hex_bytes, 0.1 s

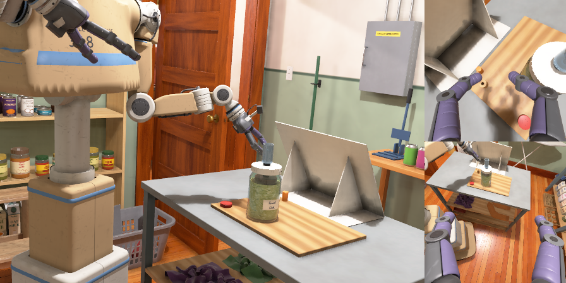R -198 33 918, 61 60 52, 70 -10 -71, 126, tips 0 -74 146, 0 74 147. L 200 331 1482, 67 74 -11, -26 10 -96, 42, tips 0 30 146, 0 -29 147. Base. Camera 530, 1 20 98, 100 -7 0

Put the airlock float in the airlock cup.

8037FB8008008008000008008008008008008007CB77F8D281B804740A92800800800800800800800800800
